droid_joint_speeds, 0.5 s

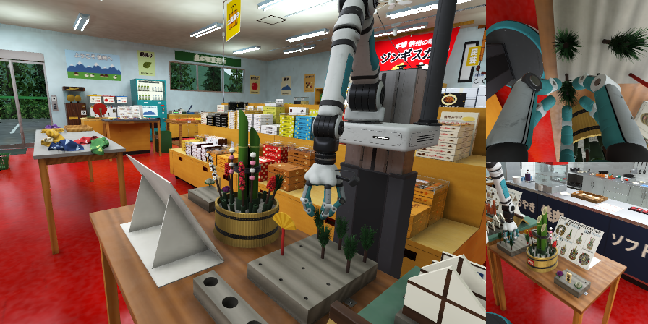R joints -17 34 127 0 19 71, 445 117 877, 0 0 -100, 59 -81 0, 40, tips 0 -27 147, 26 -9 147, 17 24 147, -17 23 147, -26 -8 147. Torso joints 761. Base. Camera 1084 580 1190, -58 -78 -22, -80 59 2

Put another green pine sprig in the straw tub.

[0.00, -0.23, 0.05, 0.00, 0.18, 0.00, 0.87, 0.000, 0.050, -0.030, -0.060, 0.020, -0.044, -0.040, -0.055, -0.046, 0.038, -0.050, -0.044, 0.064, 0.022, -0.047, 0.000, 0.000, 0.000, 0.000]
